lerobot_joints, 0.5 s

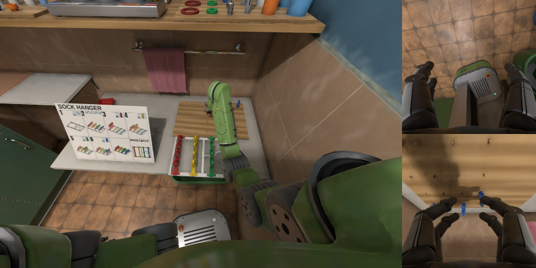R joints -3 17 26 89 124 128 57, 643 -210 920, 49 -15 -86, 26 96 -1, 41, tips 19 -28 147, 18 29 146, -18 28 147, -18 -28 147. L joints 90 -41 43 96 42 -122 107, 83 440 684, 0 0 -100, 91 -42 0, 126, tips 18 74 147, 18 -74 147, -18 -74 147, -18 74 147. Torso joints 635. Base. Head -12 54. Camera 103 -14 1471, 57 -12 -81, -20 -98 0
{"right_j1.pos": -3.1, "right_j2.pos": 16.9, "right_j3.pos": 25.5, "right_j4.pos": 89.5, "right_j5.pos": 123.9, "right_j6.pos": 128.5, "right_j7.pos": 57.4, "right_grip.pos": 32, "right_thumb_x.pos": 18.9, "right_thumb_y.pos": -28.4, "right_thumb_z.pos": 146.8, "right_index_x.pos": 18.4, "right_index_y.pos": 28.5, "right_index_z.pos": 146.4, "right_middle_x.pos": -18.4, "right_middle_y.pos": 28.5, "right_middle_z.pos": 146.7, "right_ring_x.pos": -18.4, "right_ring_y.pos": -28.3, "right_ring_z.pos": 146.5, "left_j1.pos": 89.7, "left_j2.pos": -40.5, "left_j3.pos": 43.3, "left_j4.pos": 95.6, "left_j5.pos": 42.2, "left_j6.pos": -121.8, "left_j7.pos": 107.3, "left_grip.pos": 100, "left_thumb_x.pos": 18.4, "left_thumb_y.pos": 74.0, "left_thumb_z.pos": 146.6, "left_index_x.pos": 18.4, "left_index_y.pos": -74.0, "left_index_z.pos": 146.6, "left_middle_x.pos": -18.4, "left_middle_y.pos": -74.1, "left_middle_z.pos": 146.5, "left_ring_x.pos": -18.4, "left_ring_y.pos": 74.1, "left_ring_z.pos": 146.5, "t1.pos": 634.7, "forward.pos": 0.0, "left.pos": 0.0, "turn_left.pos": 0.0, "pan.pos": -11.6, "tilt.pos": 54.4}

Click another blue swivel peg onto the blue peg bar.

{"right_j1.pos": -4.3, "right_j2.pos": 34.0, "right_j3.pos": 14.3, "right_j4.pos": 72.5, "right_j5.pos": 134.1, "right_j6.pos": 110.4, "right_j7.pos": 71.2, "right_grip.pos": 32, "right_thumb_x.pos": 18.9, "right_thumb_y.pos": -28.5, "right_thumb_z.pos": 146.3, "right_index_x.pos": 18.4, "right_index_y.pos": 28.0, "right_index_z.pos": 146.3, "right_middle_x.pos": -18.4, "right_middle_y.pos": 28.4, "right_middle_z.pos": 146.4, "right_ring_x.pos": -18.4, "right_ring_y.pos": -28.1, "right_ring_z.pos": 146.3, "left_j1.pos": 89.9, "left_j2.pos": -40.6, "left_j3.pos": 43.3, "left_j4.pos": 95.6, "left_j5.pos": 42.3, "left_j6.pos": -121.8, "left_j7.pos": 107.2, "left_grip.pos": 100, "left_thumb_x.pos": 18.4, "left_thumb_y.pos": 74.0, "left_thumb_z.pos": 146.6, "left_index_x.pos": 18.4, "left_index_y.pos": -74.0, "left_index_z.pos": 146.6, "left_middle_x.pos": -18.4, "left_middle_y.pos": -74.1, "left_middle_z.pos": 146.5, "left_ring_x.pos": -18.4, "left_ring_y.pos": 74.1, "left_ring_z.pos": 146.5, "t1.pos": 634.7, "forward.pos": 0.0, "left.pos": 0.0, "turn_left.pos": 0.0, "pan.pos": -11.5, "tilt.pos": 54.4}
